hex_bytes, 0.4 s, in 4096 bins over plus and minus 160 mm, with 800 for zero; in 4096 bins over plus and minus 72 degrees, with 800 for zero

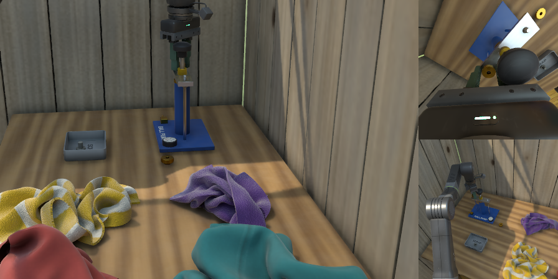R -70 387 1524, 0 100 0, -58 0 -81, 34. Base. Camera 575, 1 37 93, 100 -2 0

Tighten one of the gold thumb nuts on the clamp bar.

8048098017FE7FE7B7D3A800800800
